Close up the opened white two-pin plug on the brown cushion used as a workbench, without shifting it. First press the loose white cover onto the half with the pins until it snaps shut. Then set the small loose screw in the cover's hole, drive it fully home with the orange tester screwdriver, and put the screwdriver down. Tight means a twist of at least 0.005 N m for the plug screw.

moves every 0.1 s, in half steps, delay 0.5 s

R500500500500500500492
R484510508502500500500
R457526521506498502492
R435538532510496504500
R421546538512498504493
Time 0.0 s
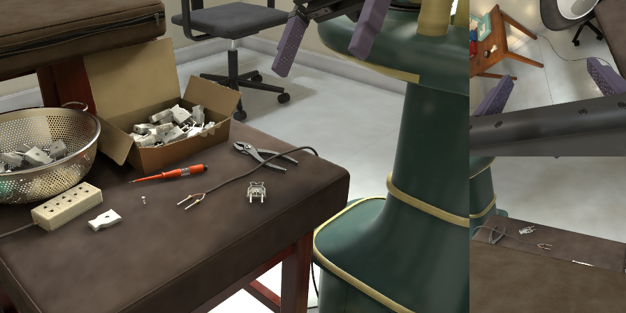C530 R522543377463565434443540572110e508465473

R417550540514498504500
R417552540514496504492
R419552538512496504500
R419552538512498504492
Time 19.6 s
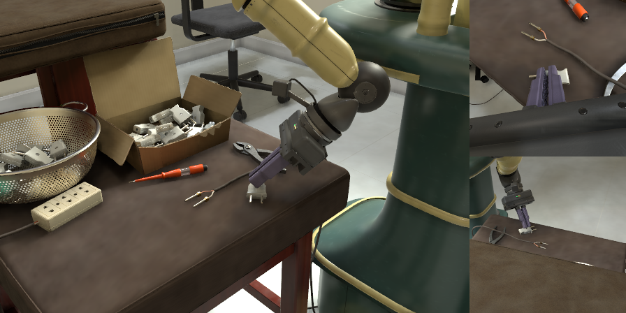C530 R507610424429571501502500600005e496515447

R500498500500500500512
hold
hold
hold
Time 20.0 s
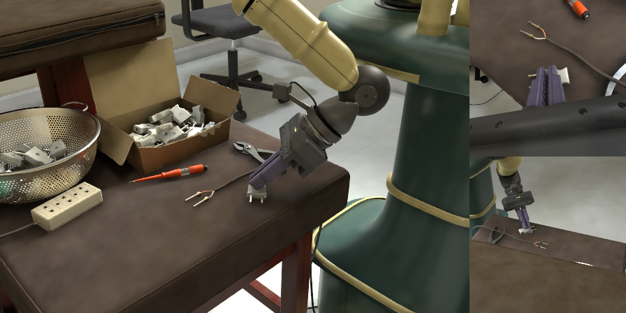C530 R507610424429571501502500600005e496516447

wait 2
R488476506500494502507
R470454517500488504522
R449454531500482508500
R431466540500476512500e474468595
R421480544498474514500e467492625
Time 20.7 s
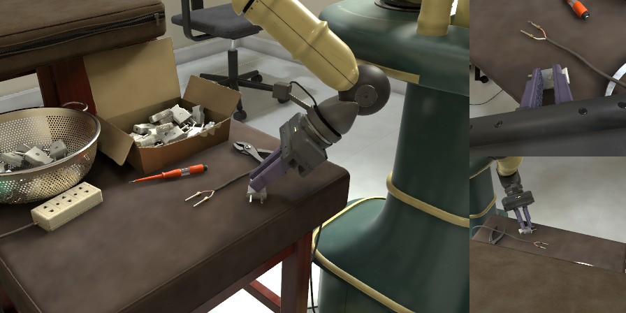C530 R507610424429571501502500600017e496516447

R419494548496474514500e475500627
R427504542496474512500e489496602
R435512536498476510500
R453522527498484508500
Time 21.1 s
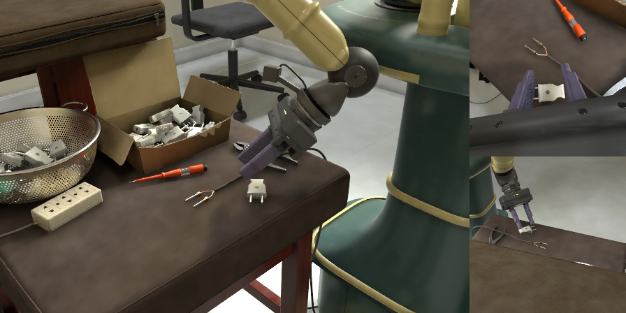C530 R499602428426567494491500600039e493506460

R470526519498490506500
R488516508
R498506504
R500500500
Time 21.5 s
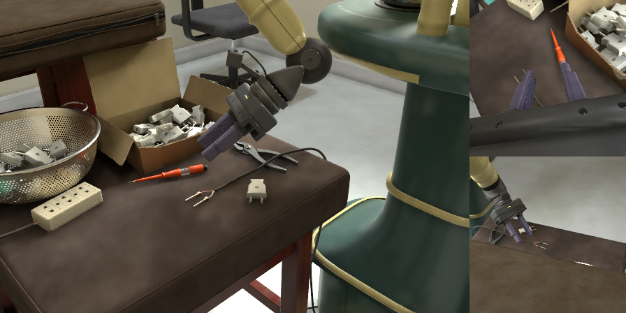C530 R482602438423560478472500596039e489505483

hold
hold
hold
R496514496500500500494
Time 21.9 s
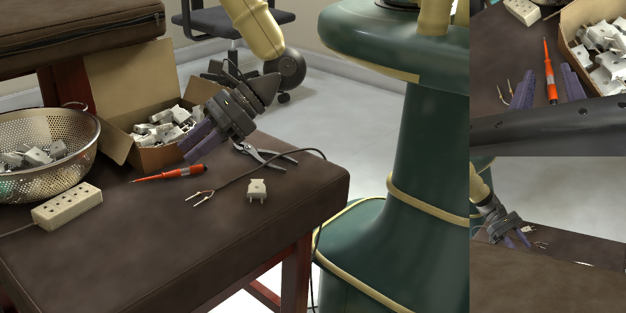C530 R477606441423557472466500594039e488508487

R490526494
R490528494
R494524496e498520488
R496520498e498516490
R498516498
